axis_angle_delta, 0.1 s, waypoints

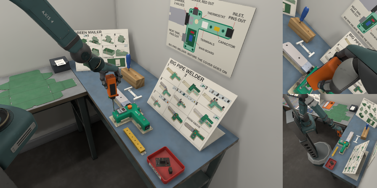R 423 -290 1034, 5 -3 -100, 75 -66 5, 37, tips 16 18 124, 21 72 125, 5 68 126. Base. Camera -263 -524 1520, 79 11 -61, 14 -99 1

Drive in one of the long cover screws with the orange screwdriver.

position: 0.0 0.1 -0.2; rotation: -0.54 0.72 -0.44 0.2; gripper: 2.3; thumb: 0.4 3.6 -1.2; index: -0.1 -2.2 -0.7; middle: 0.0 -1.4 -0.5
base: 0.0 0.0 0.0
